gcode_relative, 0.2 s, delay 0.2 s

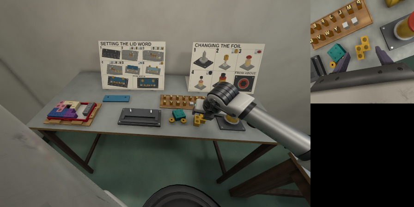R 678 31 77, 45 12 -89, 26 -97 0, 76. Base. Camera 241 41 509, 62 36 -70, 50 -87 0

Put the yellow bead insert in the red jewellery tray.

G91 G1 X6.9 Y3.0 Z-10.8 A0.0 B0.0 C0.0 S67.2
